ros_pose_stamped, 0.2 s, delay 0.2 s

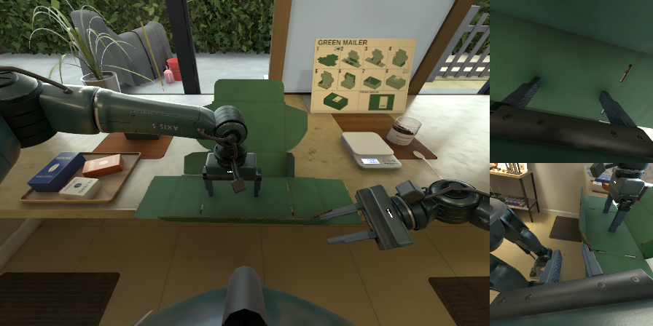R 318 -174 970, -1 91 -42, 93 16 32, 36. L 446 30 935, 7 0 -100, 2 100 0, 109. Base. Head 0 42. Camera 112 0 1336, 75 0 -67, 0 -100 0
right_pose: {position: {x: 0.3184, y: -0.1738, z: 0.9698}, orientation: {x: -0.474, y: -0.696, z: -0.441, w: 0.310}}
right_gripper: {position: 0.0364}
left_pose: {position: {x: 0.4461, y: 0.0300, z: 0.9354}, orientation: {x: 0.008, y: 0.999, z: 0.000, w: 0.037}}
left_gripper: {position: 0.1088}
base: {forward: 0.0000, left: 0.0000, turn_left: 0.000}
head: {pan: -0.001, tilt: 0.731}

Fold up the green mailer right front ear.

right_pose: {position: {x: 0.3346, y: -0.1540, z: 0.9674}, orientation: {x: -0.514, y: -0.674, z: -0.468, w: 0.251}}
right_gripper: {position: 0.0569}
left_pose: {position: {x: 0.4416, y: 0.0291, z: 0.9236}, orientation: {x: 0.009, y: 1.000, z: 0.004, w: 0.029}}
left_gripper: {position: 0.1100}
base: {forward: 0.0001, left: 0.0000, turn_left: 0.000}
